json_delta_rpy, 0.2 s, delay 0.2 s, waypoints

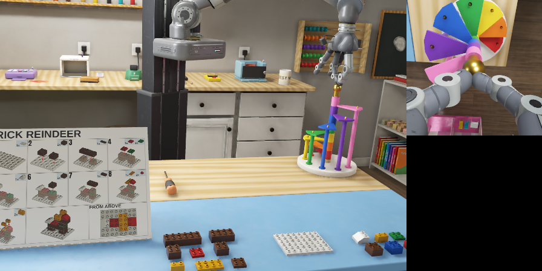R 701 213 1074, -1 -2 -100, -87 50 0, 0, tips 0 -14 173, 30 122 159, 0 6 173, -30 119 162. Base. Camera 1512 -1260 1311, -69 66 -29, 68 73 5

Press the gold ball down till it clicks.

{"arm": {"position": {"x": -0.3, "y": -0.7, "z": -11.5}, "rotation": {"roll": 0.1, "pitch": -0.7, "yaw": 0.0}, "grip": 0.11, "thumb": {"thumb_x": 0.0, "thumb_y": -5.1, "thumb_z": 2.5}, "index": {"index_x": 0.0, "index_y": 2.3, "index_z": -2.3}, "middle": {"middle_x": 0.0, "middle_y": 15.2, "middle_z": 7.0}, "ring": {"ring_x": 0.0, "ring_y": 5.5, "ring_z": -4.4}}, "base": {"forward": 0.2, "left": 0.0, "turn_left": 0.0}}
